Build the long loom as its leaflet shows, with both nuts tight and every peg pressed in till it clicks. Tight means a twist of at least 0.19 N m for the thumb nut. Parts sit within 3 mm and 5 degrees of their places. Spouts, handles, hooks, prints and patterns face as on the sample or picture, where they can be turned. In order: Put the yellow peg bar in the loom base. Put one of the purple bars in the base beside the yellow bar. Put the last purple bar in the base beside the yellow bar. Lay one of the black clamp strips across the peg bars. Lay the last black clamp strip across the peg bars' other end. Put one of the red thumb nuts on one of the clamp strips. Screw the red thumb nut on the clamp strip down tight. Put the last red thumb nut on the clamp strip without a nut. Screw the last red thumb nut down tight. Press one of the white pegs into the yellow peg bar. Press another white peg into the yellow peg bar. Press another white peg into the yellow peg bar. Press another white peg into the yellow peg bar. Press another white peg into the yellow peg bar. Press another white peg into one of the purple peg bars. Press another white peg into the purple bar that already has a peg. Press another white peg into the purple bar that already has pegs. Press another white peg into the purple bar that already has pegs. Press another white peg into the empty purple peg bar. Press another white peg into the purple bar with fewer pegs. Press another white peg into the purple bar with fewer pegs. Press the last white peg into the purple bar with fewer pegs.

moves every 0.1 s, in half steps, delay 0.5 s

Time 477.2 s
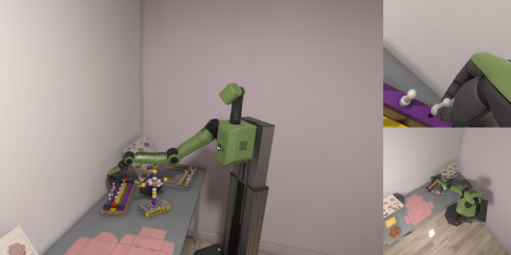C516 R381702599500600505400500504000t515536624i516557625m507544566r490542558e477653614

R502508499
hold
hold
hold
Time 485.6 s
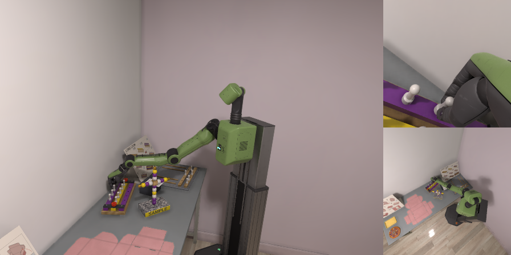C516 R381708599499600500401499511000t515535624i516555625m506544566r490542559e477653614

R505540504
Rm500500499
hold
hold
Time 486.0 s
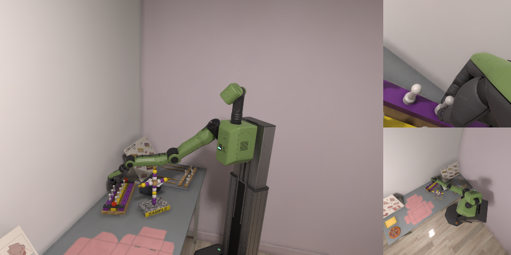C516 R381709599498600499401498510000t514535624i516555625m506544565r490543557e477652613

R505522504
R504506502501502494500t502510497i501494497
R503500501501502497500t500503499i500497499
R503494501t500498500i500500499
Rt500497500i500501500
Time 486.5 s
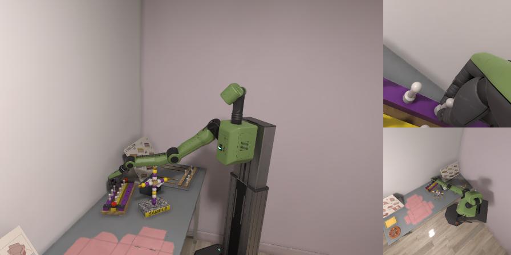C516 R381710599498600499401498510000t514534624i517553625m506545563r490543556e476652613

Rt500496500i500502500
Rt500495500i500503500
Rt500497500i499507500m500498503r500498504
Rt501499500m500499504r500497506
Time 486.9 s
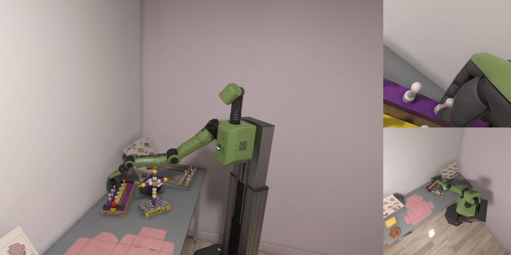C516 R381709599500600500401500511001t514534624i517555625m506545563r490543556e477653614

R500494500m500499508r500497507
R500480500500502500500i499502500r500499506
R500466500m500500503
R502460499500504500500m500500502
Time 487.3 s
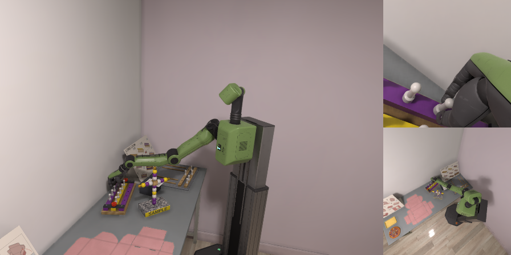C516 R382708599500600500401500511007t514530624i517558625m506545563r490543556e478653614

R509462504500506500500m500500502
R527470513501510497500
R548478527501514497500m500500502
R573488541499520498500m500500502r500500501
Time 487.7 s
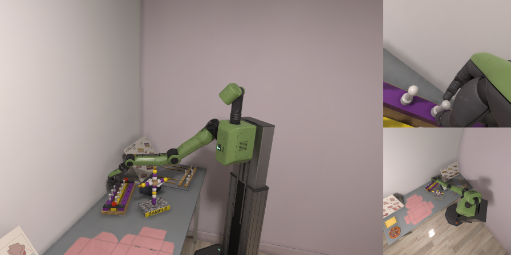C516 R382705599500600500401500512009t515529624i515564625m506543571r490540564e478653614

R590494550500524500500
R592498549500524500500
R578498541500522500500
R556500529500516500500
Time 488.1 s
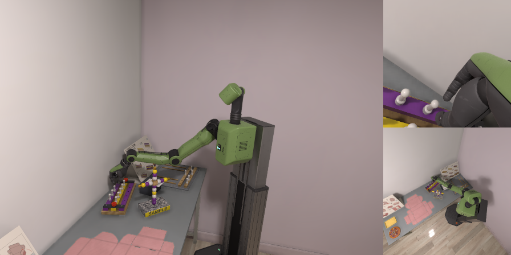C516 R386698601501600500402501517009t515529624i515564625m507543572r490540565e480656617

R534502516502508499500
R514500508502504499500
hold
hold
